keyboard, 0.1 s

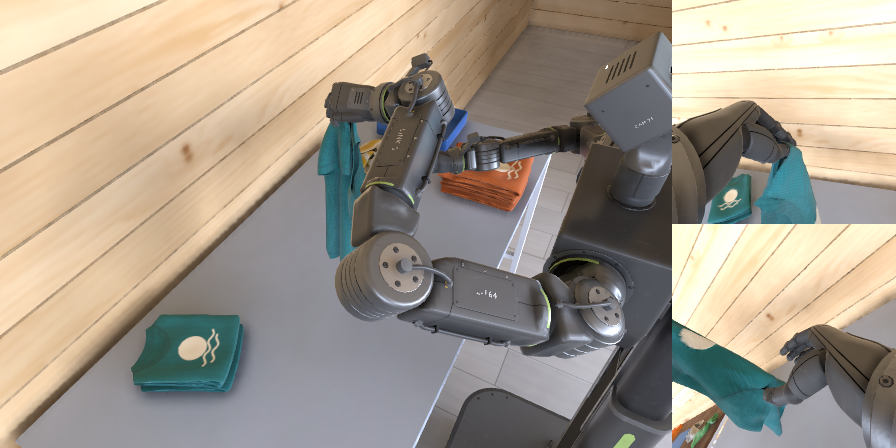R 130 696 909, -71 9 -70, -70 0 71, 51, tips 12 8 104, 18 71 106, 3 72 105, -10 72 102, -24 73 92. L -13 440 782, -24 67 71, 94 35 -1, 0, tips 11 -35 105, 19 -40 105, 3 -41 107, -11 -38 102, -24 -40 92. Base. Camera 981, -3 68 73, 100 5 0

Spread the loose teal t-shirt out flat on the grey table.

L> k1 j1
